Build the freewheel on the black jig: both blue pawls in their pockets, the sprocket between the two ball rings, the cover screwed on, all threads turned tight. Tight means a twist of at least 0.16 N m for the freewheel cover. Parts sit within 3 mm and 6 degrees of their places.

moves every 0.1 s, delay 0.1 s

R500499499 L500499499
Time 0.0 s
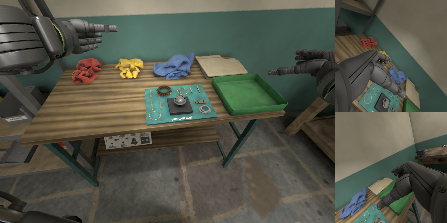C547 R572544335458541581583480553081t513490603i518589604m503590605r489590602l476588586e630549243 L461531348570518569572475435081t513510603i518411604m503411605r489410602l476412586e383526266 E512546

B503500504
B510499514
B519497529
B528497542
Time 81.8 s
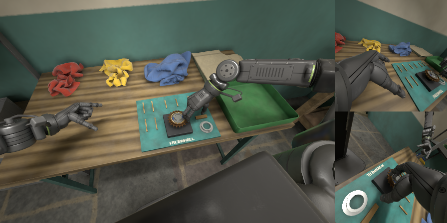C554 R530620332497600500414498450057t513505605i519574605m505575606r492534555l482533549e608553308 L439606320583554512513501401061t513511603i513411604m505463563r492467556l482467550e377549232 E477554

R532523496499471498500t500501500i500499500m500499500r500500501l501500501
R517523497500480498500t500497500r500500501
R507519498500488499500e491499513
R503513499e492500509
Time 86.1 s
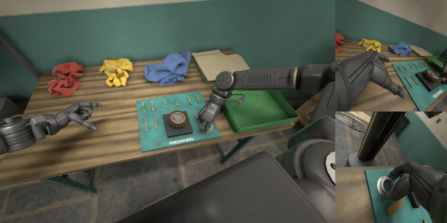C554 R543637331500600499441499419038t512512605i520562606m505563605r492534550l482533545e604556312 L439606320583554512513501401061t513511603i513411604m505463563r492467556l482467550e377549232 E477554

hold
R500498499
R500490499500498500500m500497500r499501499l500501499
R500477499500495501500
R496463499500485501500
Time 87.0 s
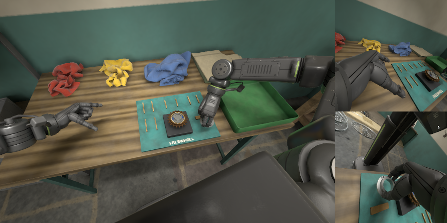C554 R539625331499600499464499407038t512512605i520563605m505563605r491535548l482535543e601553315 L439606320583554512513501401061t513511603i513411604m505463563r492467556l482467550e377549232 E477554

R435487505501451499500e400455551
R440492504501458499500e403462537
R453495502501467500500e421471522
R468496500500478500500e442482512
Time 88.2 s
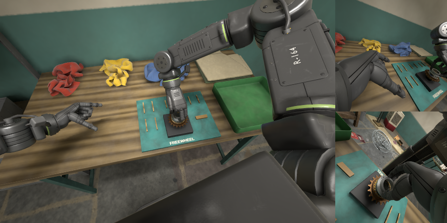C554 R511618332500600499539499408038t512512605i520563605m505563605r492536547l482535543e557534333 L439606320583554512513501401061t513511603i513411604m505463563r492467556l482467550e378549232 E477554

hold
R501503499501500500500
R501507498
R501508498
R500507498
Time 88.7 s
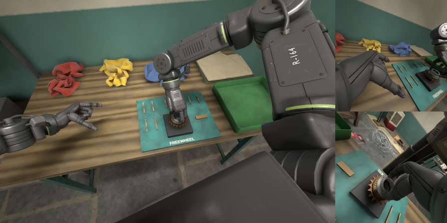C554 R511619332500600499539499408038t512512605i520563605m505563605r492536547l482535543e557534333 L439606320583554512513501401061t513511603i513411604m505463563r492467556l482467550e378549232 E477554

hold
hold
hold
R501500499500504500500t500513498i500492499m500497499 L513504501t500497501i500502501
R501500499500509500500 L526509503499499501500t500492501i500508501
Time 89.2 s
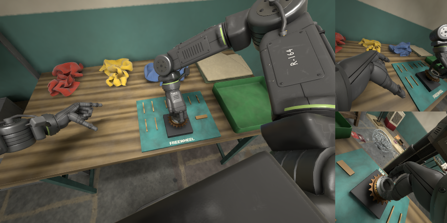C554 R511620332500600500538500408038t513512605i520563605m505563605r492536547l482535543e557535334 L439606320583554512513501401061t513511603i513411604m505463563r492467556l482467550e377549232 E477554

R500500499500521500500e512500498 L543514505499498501500t500489501i500511501
R500500499500533500500m500496499e524507497 L554518506500497501500t500494500
R500500498500548501500e543520494 L561520507500496501500t500496500i500501499
R500500498500561501500e563533487 L564521507500496501500t500496500i500502499
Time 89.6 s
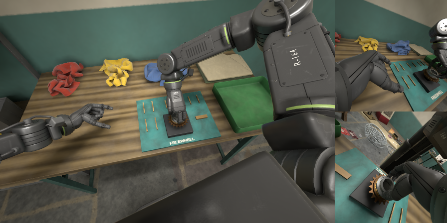C554 R511620332500600500521500402038t512512605i521562605m505563605r492536547l482535543e560536333 L450610321583555512515500401045t513501605i513423606m505463563r492467556l482467550e379555237 E477554

R500500499500570501500e572537479 L566522507500496501500t500494500i500504500m500500499l500500499
R500500500500574500500 L567522507500496501500t500498500i500502500
R500500500500576500500t503514498i498494499m500498499 L566522507500496501500
R500500500500575501500e554515467 L564522507500496501500l501500500
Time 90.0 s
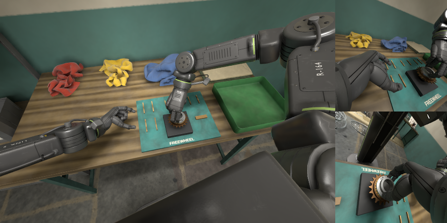C554 R510621332500600501445501417038t511511604i521562605m505562605r492536547l482535543e585546326 L472619325581556515519500402040t513496604i513425605m505463562r492467556l482467550e388574251 E477554

R500501500500572501500e549512467 L556521507500496501500m500500501
R500501500500569502500 L547519506
R500501499500565502500e530512475 L537518505
R499501498500563502500m500495499e523519479 L529519504e525521513
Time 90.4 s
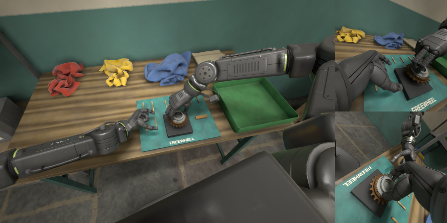C554 R510621333502600501402502481038t512513604i520564605m505564605r492536547l482535543e598549318 L489625328580557518522500402041t513497605i513424605m505463563r492467556l482467550e398585260 E477554

R499501498501564501500e515527485 L524519504e522518510
R499501499501568501500 L519518503e519515507
R499500500502566502500 L515517501e516515504
R499500501503549502500t503512498 L509514500e511512501
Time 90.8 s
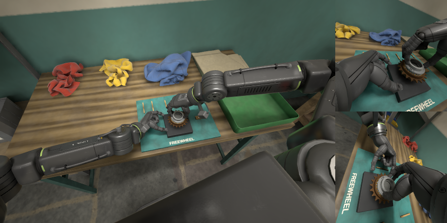C554 R510621332502600499408502539038t511513604i520564605m505564605r492536547l482535543e602555314 L496630330580557518523500403041t513497605i513424605m505463563r492467556l482467550e403589262 E477554

L505511500e507508500
hold
Lt499500500
hold
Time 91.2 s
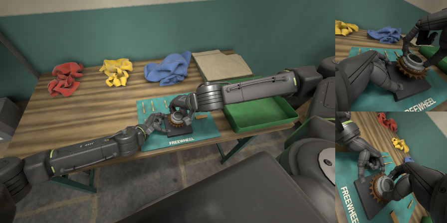C554 R510621333500600501432499573038t511513604i520563605m505563605r492536547l482535543e600558316 L499634330580557519523500403041t514497605i514424605m505463563r492467556l482467550e406592263 E477554

Lt497500500i498501500
hold
Lt496499500i497501500
R499500499t501508499i499495499m500497499
R496500498499500500500t500502500i500499500m500499500 Lt495499500
R492500497t500499500i500501500m500501500 Li497501500
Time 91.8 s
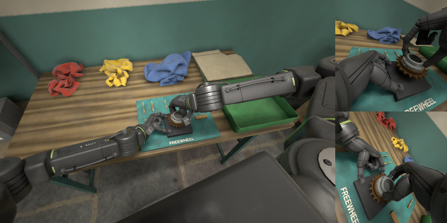C554 R510621333500600501433499574039t511512604i520563605m505563605r492536547l482535543e599558316 L499634330580557519523500403041t515497605i514424605m505463563r492467556l482467550e406592263 E477554

R486500498t501499500i500502500m500502500 Li497501500
R480500500t502499500i500503500m500503500 Lt495500500
R477500506t501499500i500504500m500503500 Lt498496500i499505500m500500499
R476499512t502498500i500508500m500507500r500500501l500500501 Lt499492500i500510500m500500497r500500498l500500498
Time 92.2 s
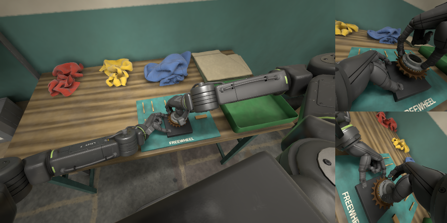C554 R506621333500600500433500574048t510505604i520565605m505566605r492536547l482535543e596559319 L499634331580557519523500403041t514497605i513424606m505463563r492467556l482467550e406592263 E477554

R481499519m500506500r500498505l500500503 Lt499488500i500513500
R487499524t500503500r500499504l500499503 Lm500500497r500500497
R498500526t497505500m500502500r500498504l501498505 Lt498496500i499505500m500500497l501500498
R507500525t493506500r500499504l501498503 Lt497502500i498500500r500500498
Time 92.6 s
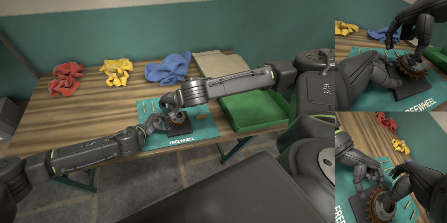C554 R500621339500600500433500574057t522502604i520572605m505572605r492534551l482534547e590559324 L499634331580557519523500403028t516488605i515432606m505463559r492467553l482467548e407592263 E477554

R518500519r500499504 Lt497504500i498498500m500500497r500500498l500500498
R524500512t485502500r500500502l500500502 Lt497505500i498497500r500499498l500499499
R527501500t486495500r500500501 Lt497505500i498496500m501500500r500499499
R525501489t487489500 Lt497505500i498495500m500500502r500499500l500499501
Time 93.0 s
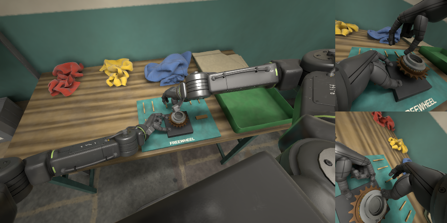C554 R505621344500600500433500574042t513518603i520572605m505572605r492533555l482533550e595558320 L499634330580557519523500403030t516490605i515432606m505463556r492466551l482466546e407592262 E477554

R518501480t492485500r500500501 Lr500499501
R508501475t498484500 Lt497504499i498495499m500500502r500500502l500500502
R497500475t503488500 Lm500500502
R487500479t506493500
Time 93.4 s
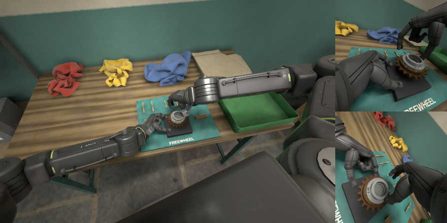C554 R509621338500600500433500574058t504502603i520572605m505572605r492533556l482533550e598559317 L499634330580557519523500403034t515493605i515429606m505463559r492466553l482466548e406592263 E477554

R479500487t506497501 Lm500500502r500500501l500501501
R476500496t506500501 Lt497503500
R477499506t506504501
R481499515t506508501 Li498496500
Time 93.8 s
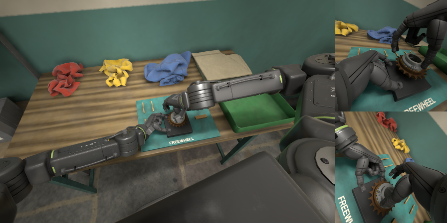C554 R504621335500600500433500574065t510494603i520572605m505572605r492533556l482533550e594560320 L499634330580557519523500403035t515494604i515429605m505463561r492466553l482467548e406592263 E477554

R489499522t503511501e488495509 Lr500500501
R499500525t498512501 Li498497500
R510500523t494512501
R520500518t492509500
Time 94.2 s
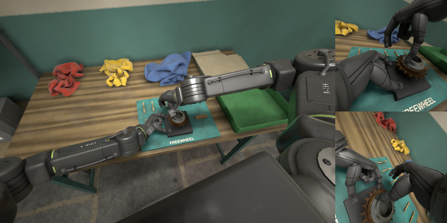C554 R501621341500600500433500574054t526506604i520572605m505572605r492533556l482533550e591559324 L499634331580557519523500403038t515495604i515428606m505463561r492466554l482467549e407592263 E477554

R526501509t488504500
R527501498t488496500
R523501486t486490500
R516501478t488484500
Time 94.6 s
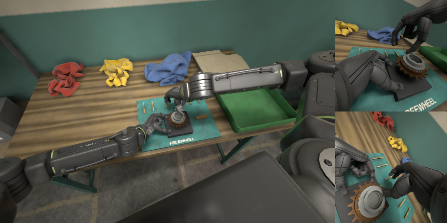C554 R508621343500600500433500574038t511521603i520572605m505572605r492533556l482533550e597558318 L499634330580557519523500403038t515496604i515428606m505463561r492466554l482467549e406592262 E477554

R505501474t494480500
R494501475t501482500
R484501481t507487500
R478500489t509494501
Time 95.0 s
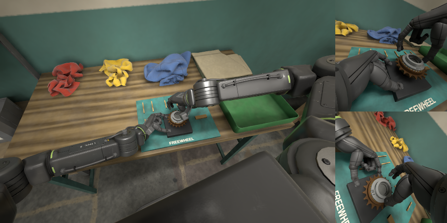C554 R507621336500600500433500574061t504499603i520572605m505572605r492533556l482533550e597559318 L499634330580557519523500403039t515496604i514427606m505463561r492466554l482467549e406592263 E477554

R476500500t509499501
R478499509t509503502
R484500518t506507501
R493500524t502510501
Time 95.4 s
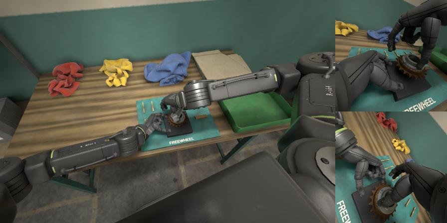C554 R501621337500600500433500574066t517494604i520572605m505572605r492533556l482533550e591560323 L499634331580557519523500403038t515496604i514427606m505463561r492466554l482467549e406592263 E477554

R504500525t497512501e500494500
R514500522t494511501
R522500514t487509501
R527501505t482503500
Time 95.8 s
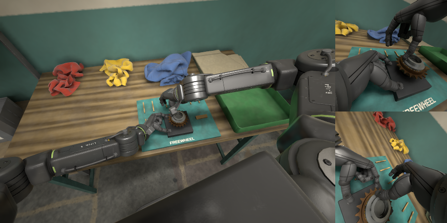C554 R503621343500600500433500574046t526514604i520572605m505572605r492533556l482533550e593558323 L499634330580557519522500403039t515496604i515427606m505463561r492466554l482467549e407592263 E477554

R527502494t484495500
R522502484t487488500
R512501477t492482500
R505501474t498481500
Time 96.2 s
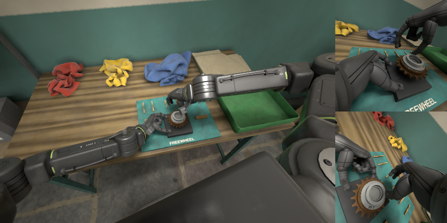C554 R509621341500600500433500574043t505517603i520572605m505572605r492533556l482533550e597558318 L499634330580557519523500403039t515497604i514427606m505463561r492466554l482467549e406592262 E477554

R502500474t504484500
R503500478t508491500
R503500486t507501501
R503500492t505506501
